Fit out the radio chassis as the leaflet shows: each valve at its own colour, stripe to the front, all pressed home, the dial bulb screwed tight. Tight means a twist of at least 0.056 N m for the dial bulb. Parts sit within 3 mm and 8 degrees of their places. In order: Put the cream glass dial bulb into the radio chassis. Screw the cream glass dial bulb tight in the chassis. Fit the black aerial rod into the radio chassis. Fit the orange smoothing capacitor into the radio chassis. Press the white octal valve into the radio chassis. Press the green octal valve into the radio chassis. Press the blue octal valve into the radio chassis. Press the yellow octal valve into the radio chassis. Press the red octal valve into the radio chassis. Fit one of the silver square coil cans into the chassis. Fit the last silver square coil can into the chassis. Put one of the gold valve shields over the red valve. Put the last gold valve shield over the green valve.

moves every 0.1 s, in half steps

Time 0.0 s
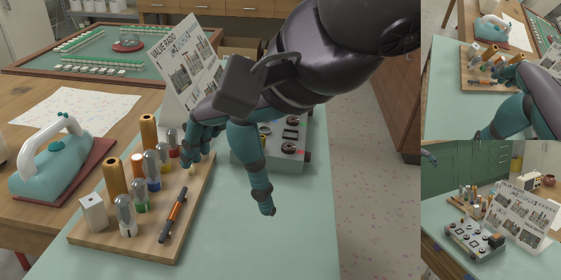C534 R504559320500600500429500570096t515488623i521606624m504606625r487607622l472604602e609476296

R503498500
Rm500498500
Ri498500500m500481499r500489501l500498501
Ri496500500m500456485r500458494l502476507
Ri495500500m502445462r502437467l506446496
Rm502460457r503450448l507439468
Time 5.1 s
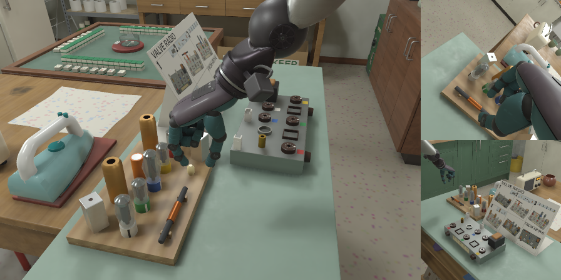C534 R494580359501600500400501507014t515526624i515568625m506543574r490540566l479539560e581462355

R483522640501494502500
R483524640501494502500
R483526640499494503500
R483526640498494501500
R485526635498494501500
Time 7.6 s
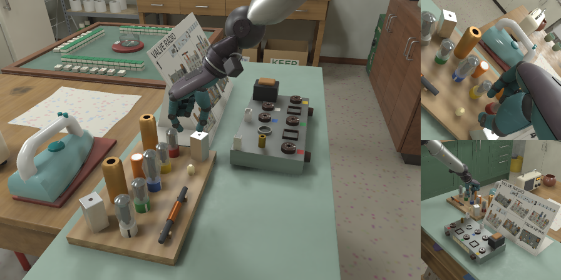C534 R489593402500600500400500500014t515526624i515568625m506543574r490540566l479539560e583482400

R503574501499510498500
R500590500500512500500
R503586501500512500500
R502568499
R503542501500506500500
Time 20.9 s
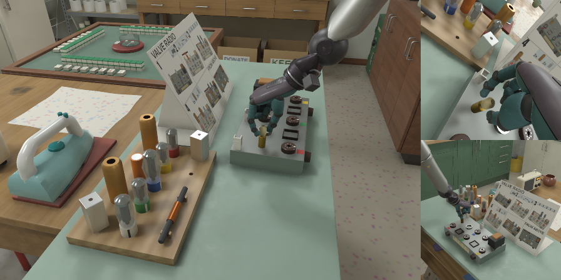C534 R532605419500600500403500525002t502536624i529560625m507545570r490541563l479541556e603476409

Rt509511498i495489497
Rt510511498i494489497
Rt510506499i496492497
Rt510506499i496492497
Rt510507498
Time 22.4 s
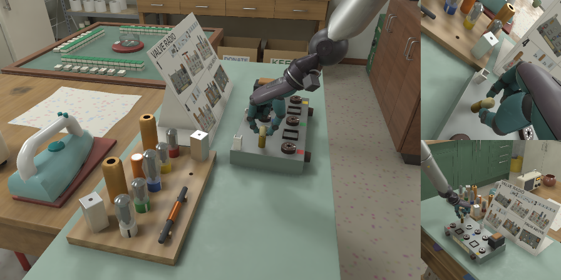C534 R532605419500600500403500525008t517531623i516564625m507545570r490541563l479541556e603476409

Rt489502500i510498500
Rt487505500i512495500
Rt491507500i508493500
Rt499508500i502492500
Rt506511499i496490498
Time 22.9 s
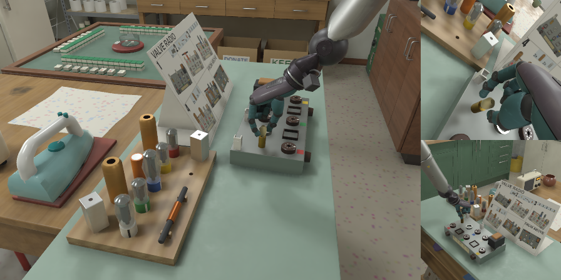C534 R532605419500600500403500525000t503537624i529558625m507545570r490541563l479541556e603476409

Rt510512498i494488496
Rt510507499i495492497
hold
Rt510507498i496492497
Rt510508497i496492496
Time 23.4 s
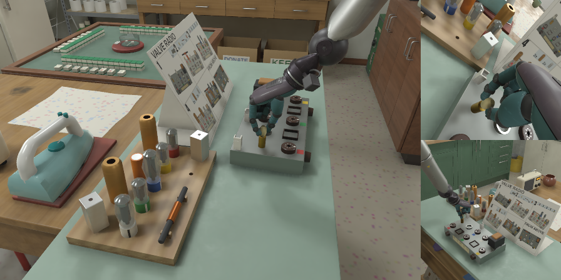C534 R532605419500600500403500525000t507538624i525557625m507545570r490541563l479541556e603476409

Rt510509496i495491496
Rt510510496
Rt510511496i496489496
Ri497489496
Rt508513496
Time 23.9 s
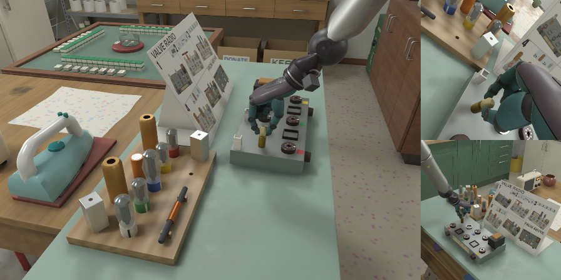C534 R532605419500600500403499525003t513534624i518560625m507545570r490541563l479541556e603476409

Rt503499499i498501499
Rt502496499i499504499
Rt501496499i499504499
Rt497497500i503503500
Rt491500500i508500500
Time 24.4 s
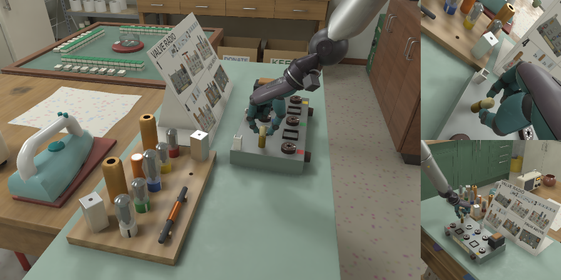C534 R532605419500600500403500525009t516530623i516565624m507545570r490541563l479541556e603476409

Rt488504500i512496500
Rt489507500i511494500
Rt495508500i504493500
Rt503510499i497491498
Rt509511498i494488497
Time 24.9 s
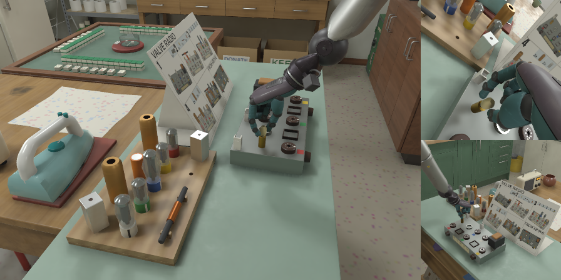C534 R532605419500600500403500525000t503539623i527557624m507545570r490541563l479541556e603476409

Rt511507499
Ri496492498
Rt510507499
Rt510508498i495492497
Rt510508497i495491496
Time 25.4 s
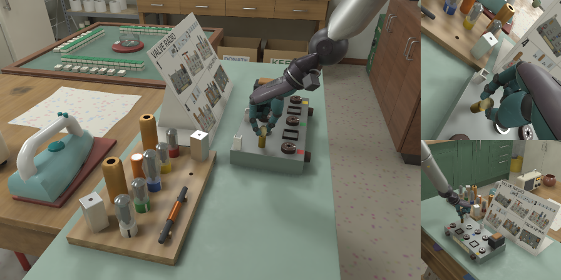C534 R532605419500600500403499525000t507538624i524558625m507545570r490541563l479541556e603476409

Rt511509496i495491495
Ri496490495
Rt510512496i497489496
Ri498488496
Rt504500500i497500500
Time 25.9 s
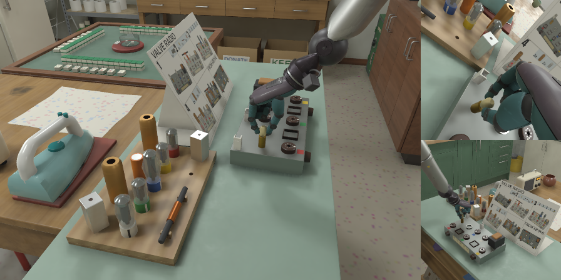C534 R532605419500600500403500525003t514535624i517561625m507545570r490541563l479541556e603476409

Rt503497500i499502500
Rt502495499i499504499
Rt499496499i501503499
Rt494499500i506501500
Rt489503500i511498500
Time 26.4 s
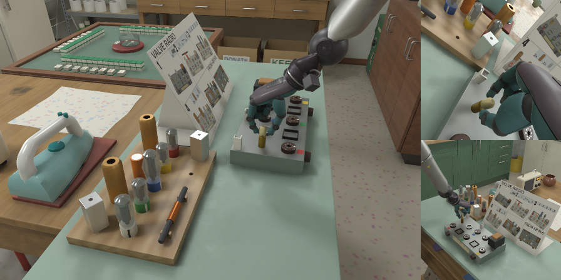C534 R532605419500600500403500525010t514530623i517565625m507545570r490541563l479541556e603476409

Rt488506500i512494500
Rt492507500i507493500
Rt500509499i500492499
Rt507511498i495489497
Rt510511498i494488496
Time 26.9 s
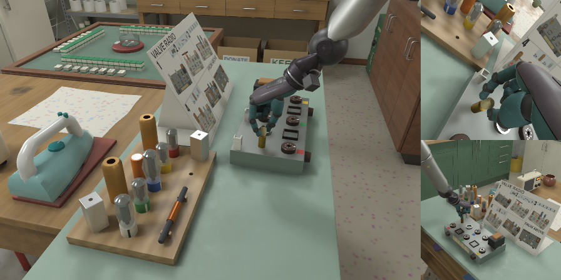C534 R532605419500600500403500525000t504539623i527556624m507545570r490541563l479541556e603476409

Rt510507499i495492497
hold
Rt510507498
Rt511508497i496492496
Ri495491496
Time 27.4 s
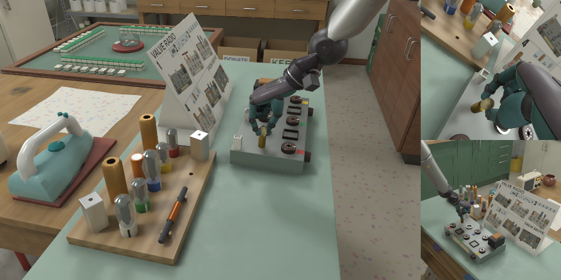C534 R532605419500600500403500525000t507537624i524558625m507545570r490541563l479541556e603476409

Rt511510496
Rt510511496i496489496
hold
Rt508513496
Rt502499500i498501500
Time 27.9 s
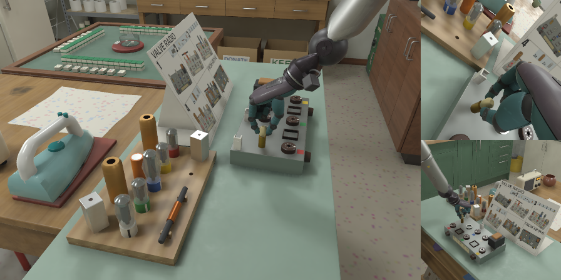C534 R532605419500600500403499525003t515534624i516561625m507545570r490541563l479541556e603476409

Rt501496500i499504500
Rt500495499i500504499
Rt496497499i504503499
Rt491501500i509500500
Rt487505500i511496500
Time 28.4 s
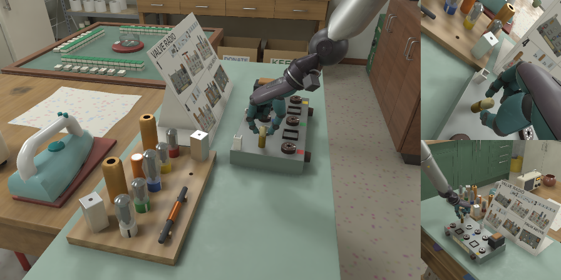C534 R532605419500600500403500525010t512530623i520565625m507545570r490541563l479541556e603476409

Rt489507500i510494500
Rt496508500i503492500
Rt505510499i497490498
Rt510512498i494488497
Rt511507499i495492497
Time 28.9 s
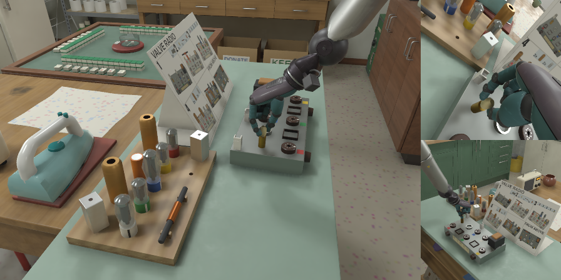C534 R532605419500600500403500525000t505540624i526556625m507545570r490541563l479541556e603476409

hold
Rt511506498i496492497
Ri496492496
Rt511508497i495491496
Rt511510496i495491496
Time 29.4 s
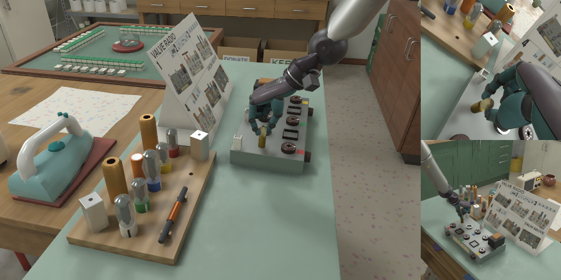C534 R532605419500600500403500525001t508536624i523559625m507545570r490541563l479541556e603476409

Ri496490496
Rt509512496i497489496
Rt508513495
Rt503499500i498500500
Rt502497500i499503500
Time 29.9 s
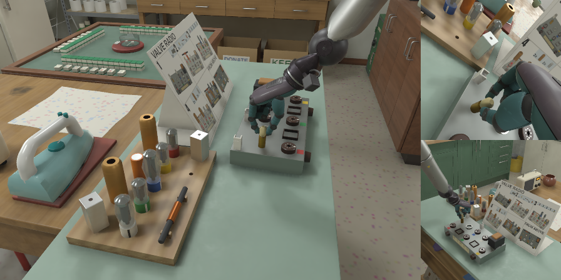C534 R532605419500600500403500525004t516534624i516561625m507545570r490541563l479541556e603476409

Rt501495500i499504500
Rt498497499i502503499
Rt492499499i507501499
Rt488503500i511497500
Rt488506500i511494500
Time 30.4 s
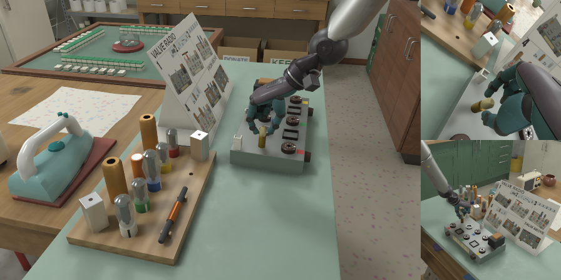C534 R532605419500600500403500525009t509531623i523564625m507545570r490541563l479541556e603476409

Rt494507500i506493500
Rt502509499i499491498
Rt508512498i494489497
Rt509511498i494489497
Rt510507499i496492498
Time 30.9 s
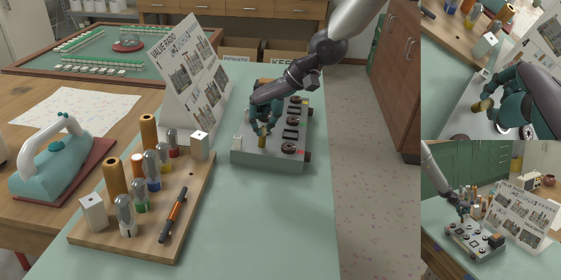C534 R532605419500600500403500525000t505539623i525556625m507545570r490541563l479541556e603476409

Ri496493497
Rt511508498
Rt511509497i496492496
Ri496491496
Rt510511496i495490496
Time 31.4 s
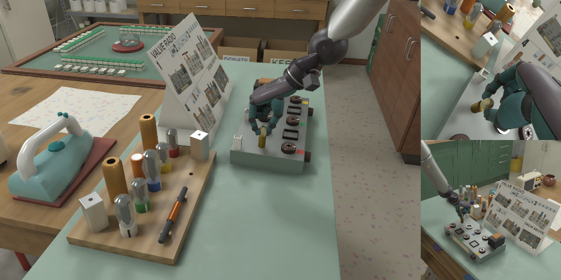C534 R532605419500600500403500525001t510536624i522559625m507545570r490541563l479541556e603476409

Rt510511496
Rt508512495i497488496
Rt507513495
Rt502498499i499502499
Rt501495500i500505500
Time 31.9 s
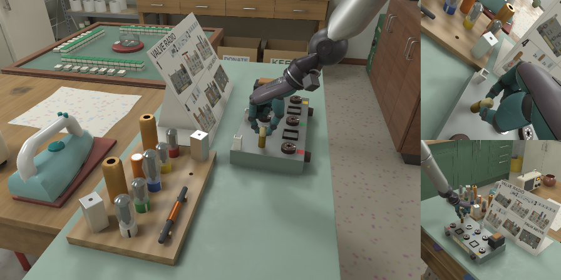C534 R532605419500600500403499525004t517534624i515561625m507545570r490541563l479541556e603476409

Rt499496500
Rt494498500i505502500
Rt489502500i510498500
Rt487505500i512495500
Rt491507500i508493500
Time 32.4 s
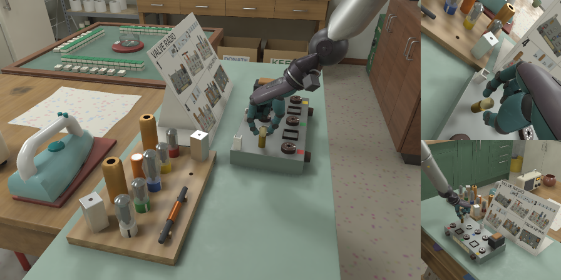C534 R532605419500600500403500525007t506532624i525563625m507545570r490541563l479541556e603476409

Rt499508499i502492499
Rt506511498i496490497
Rt510512498i494488496
Rt510507499i495492497
hold
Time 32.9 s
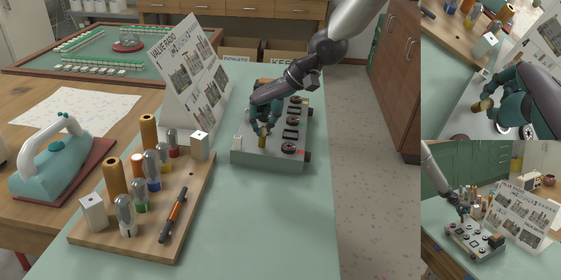C534 R532605419500600500403500525000t506539624i526556625m507545570r490541563l479541556e603476409

Rt510507498i496492497
Rt510508497i495492496
Rt511509497
Rt511510496i496490496
Ri497489496
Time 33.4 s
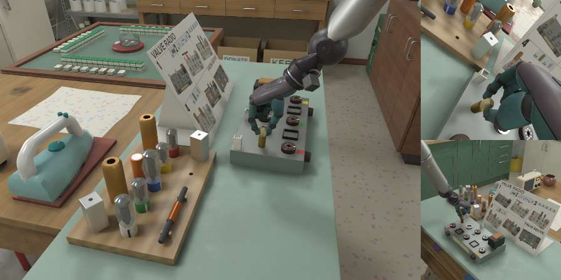C534 R532605419500600500403500525002t511536624i521560625m507545570r490541563l479541556e603476409

Rt509512495i497489496
Ri498488496
Rt503499500i497501500
Rt502496500i499504500
Rt501496500i499504500
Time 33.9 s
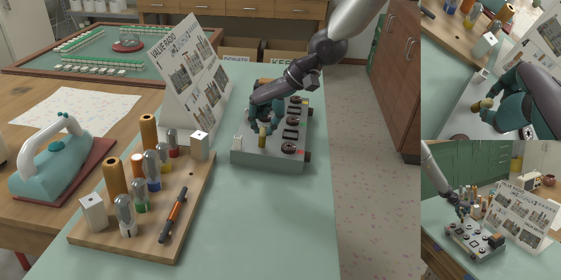C534 R532605419500600500403500525006t516533624i515563625m507545570r490541563l479541556e603476409

Rt497497500i503503500
Rt491500500i508500500
Rt487504500i512496500
Rt489507500i511494500
Rt496508499i505493499
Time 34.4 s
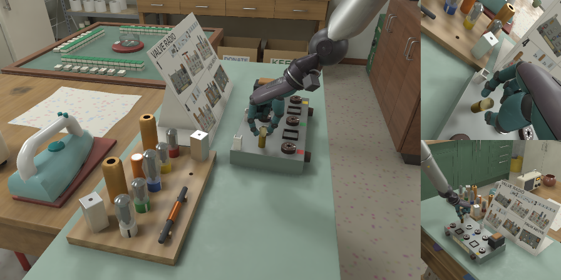C534 R532605419500600500403500525005t504533624i528562625m507545570r490541563l479541556e603476409

Rt504510499i498491498
Rt509511498i494488496
Rt510507499i494491497
Rt510507499
Ri496492497
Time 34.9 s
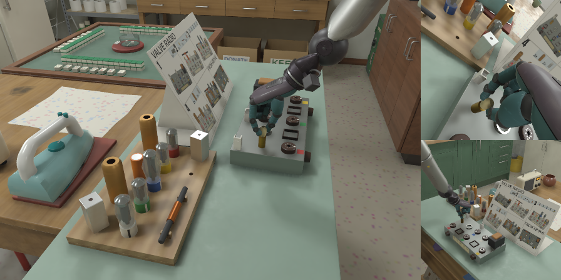C534 R532605419500600500403500525000t506538624i525557625m507545570r490541563l479541556e603476409

Rt510508498i496492497
Rt510509497i495491496
Rt511509496
Rt510511495i496490495
Rt510512495
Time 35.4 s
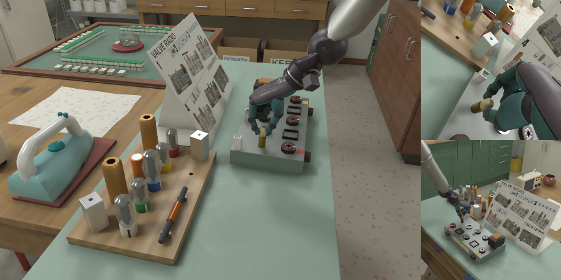C534 R532605419500600500403500525002t511535624i520560625m507545570r490541563l479541556e603476409

Ri498488496
Rt504500500i498500500
Rt502497500i498502500
Rt501495500i499504500
Rt499496500i501503500
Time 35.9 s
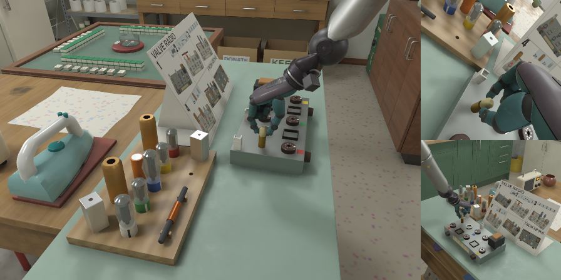C534 R532605419500600500403500525007t516532624i515564625m507545570r490541563l479541556e603476409

Rt494499500i506501500
Rt488503500i510498500
Rt487506500i511494500
Rt492507499i507493499
Rt500509499i501492499
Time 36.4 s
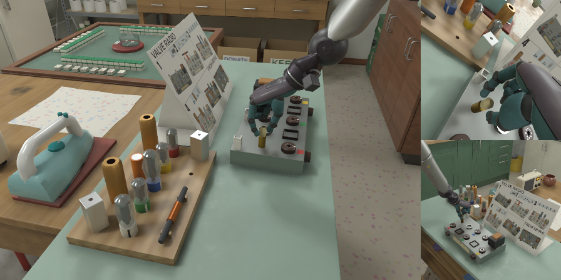C534 R532605419500600500403500525002t503535624i528560625m507545570r490541563l479541556e603476409

Rt508511498i496490497
Rt510512498i494488496
Rt510507499i495492497
Rt510506499
Rt511507498i496492497
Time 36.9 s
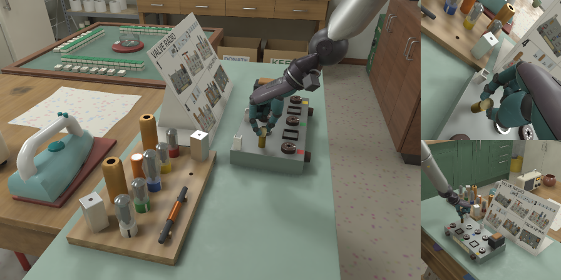C534 R532605419500600500403500525000t506538624i525557625m507545570r490541563l479541556e603476409

Rt511508497i496492496
Ri495491496
Rt511510496
Ri496489496
Rt509512496
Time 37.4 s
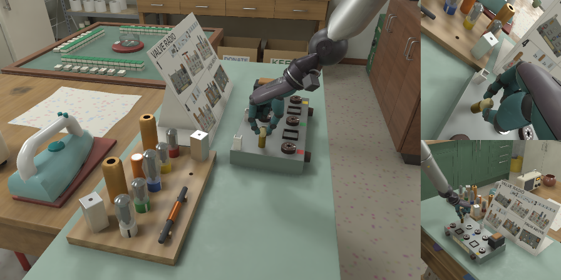C534 R532605419500600500403500525003t512535624i519560625m507545570r490541563l479541556e603476409

Rt508513496
Rt503510496i500490496
Rt501503498i499498498
Rt501496500i499504500
Rt501495500i499504500
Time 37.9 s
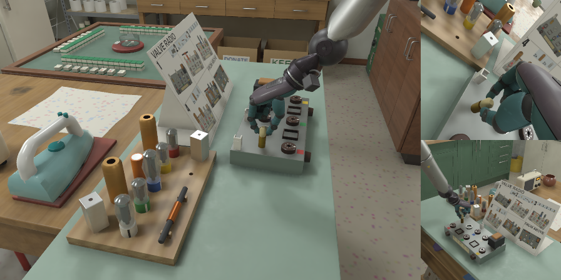C534 R532605419500600500403500525005t516533623i515563625m507545570r490541563l479541556e603476409

Ri500503500
Rt499498500
Ri501501500
Rt501500500
Rt500500501i499500500m500500502r500500501
Rt499499501i499499501m500499504r500499503l500499502
Rl500498503
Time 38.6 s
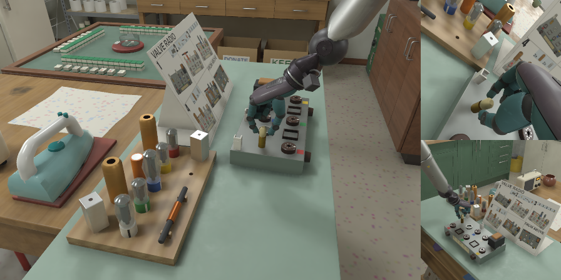C534 R532605419500600500403500525011t515529625i515566625m507544572r490540565l479540558e603476409

Rt499505500i500496500m500499503
Ri501494500r500500501
Rt500506500i501494500
Rt500505500i500500499
Rt500502499i500496499
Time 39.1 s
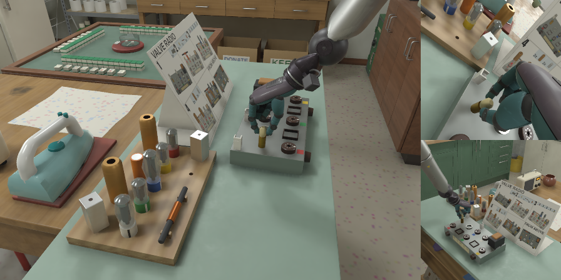C534 R532605419500600500403500525004t515534625i515563626m507543574r490540566l478539559e603476409

Rt501506498i501492498m500500498r500500499l501500499
Rt501510496i502487496m500500497r500500497l501500497
Rt501511496i502487496m500500497
Rm500500497r500500497l501500497
Rt501511497m500500497r500500497l501501497
Rm500500497
Rm500500497r500500497l500500498
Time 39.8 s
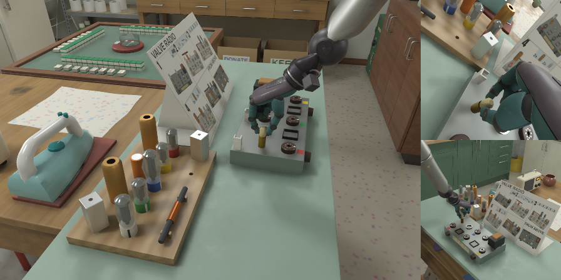C534 R532605419500600500403500525003t515534624i515561625m507544569r490540561l479540554e603476409

Rm500500497r500501497l500500498
hold
Rm500500497r500501498l500501498
hold
hold
Rm500501498r500501499l500501499
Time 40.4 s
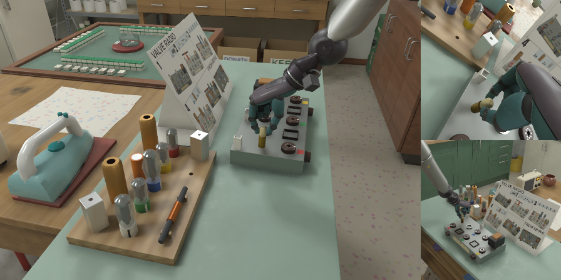C534 R532605419500600500403500525003t515534624i515561625m507544563r490541557l478541551e603476409

hold
hold
Rr499501499l500501500
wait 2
Rt501509497i501491497m500500501r500500501
Rt500498500i500502500m500500502r500499502l500499501
Rt500495500i501505500m500500503r500499503l500499502
Rt496496500i504503500l501499502
Rt491500500i509500500m500500502r500500502l501500502
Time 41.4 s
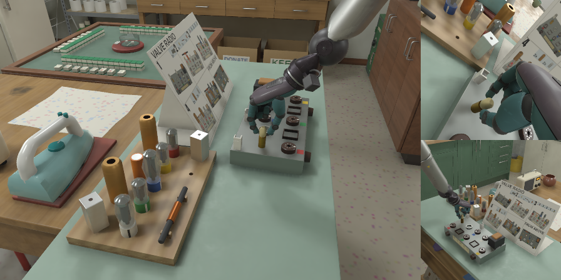C534 R532605419500600500403500525009t513530624i518565626m507545566r490541559l478541553e603476409

Rt488504500i511496500m500500502r500500502
Rt490506500i509495500l500500501
Rt497508500i502493500m500500502
Rt505510499i497490498r500500501l500499501
Rt510512498i494487496
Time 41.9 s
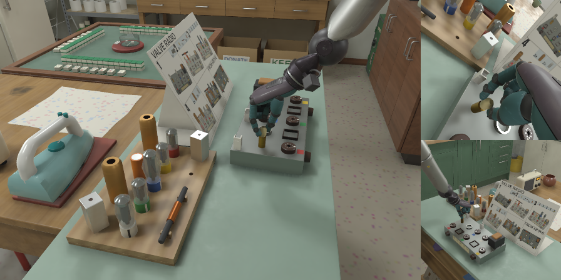C534 R532605419500600500403500525000t504539624i526557625m507545569r490541561l478540555e603476409

Rt511507499i495491497
Rr500500501l501500501
Rt510507499i496492497
Rt510508497i496491496m500500501
Rt511509497i496491496
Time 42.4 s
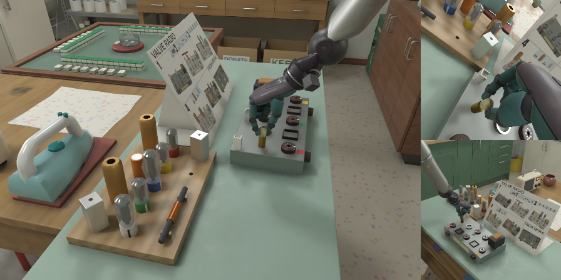C534 R532605419500600500403500525000t507537625i522559626m507545569r490541562l479540556e603476409

Rt511510496i496490496
Ri496489496
Rt509512496
hold
Rt503500500i499500500
